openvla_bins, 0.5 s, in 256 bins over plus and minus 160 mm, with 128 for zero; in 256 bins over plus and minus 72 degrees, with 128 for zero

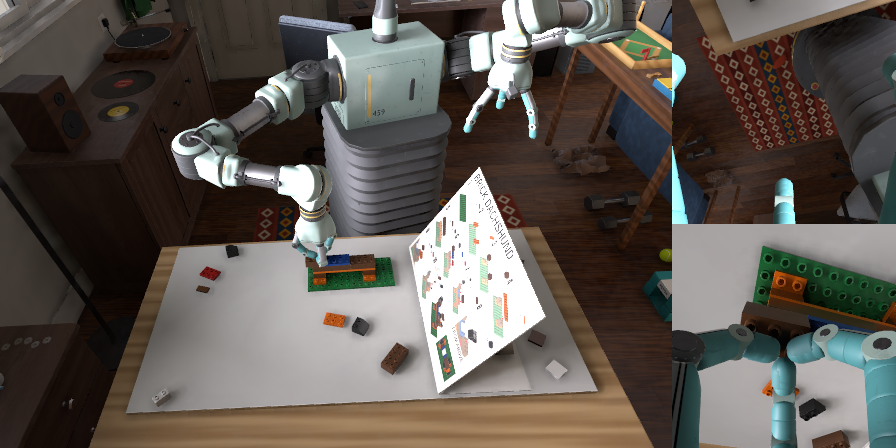R -43 86 1105, 5 73 68, 97 11 -20, 7, tips 0 -12 131, 10 6 131, -10 6 132. L 388 -244 1038, 5 73 68, -96 22 -16, 142, tips 0 82 147, 71 -41 147, -71 -41 147. Base. Camera 906, -5 -73 -68

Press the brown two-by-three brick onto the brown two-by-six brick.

129 130 130 128 128 128 19 128 128 128 127 127 127 128 127 127 128 128 128 128 128 128 255 128 128 128 128 128 128 128 128 128 128 128 128
